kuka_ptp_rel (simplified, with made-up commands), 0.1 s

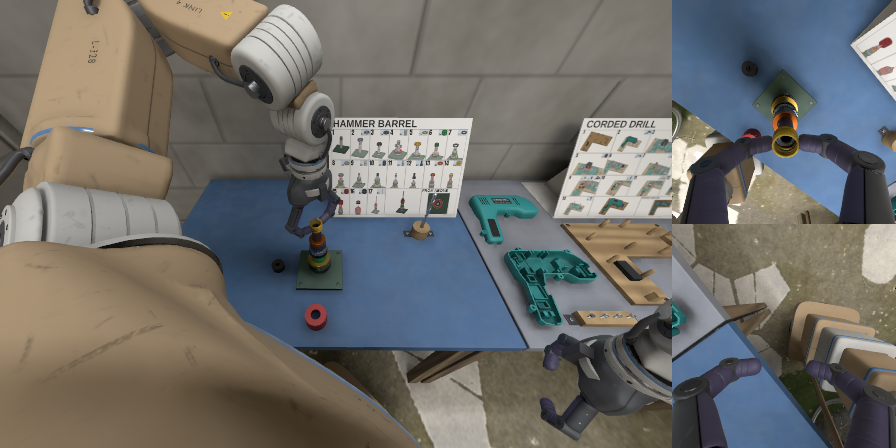R joints 112 18 -114 114 -66 11 -3, 342 -158 100, 0 0 -100, -99 -12 0, 46, tips 0 -32 130, 0 31 131. L joints 136 48 -121 138 -72 22 -8, 281 303 179, 1 0 -100, 100 -5 1, 23, tips 0 22 130, 0 -18 131. Torso joints 524. Base. Head 43 48. Camera 78 55 542, 49 46 -74, 68 -74 0

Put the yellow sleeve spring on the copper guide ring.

R: GRIP(45.6)
L: PTP_REL {A1 -0.97, A2 0.00, A3 -0.30, A4 0.06, A5 0.28, A6 -1.19, A7 0.02}
L: GRIP(8.1)
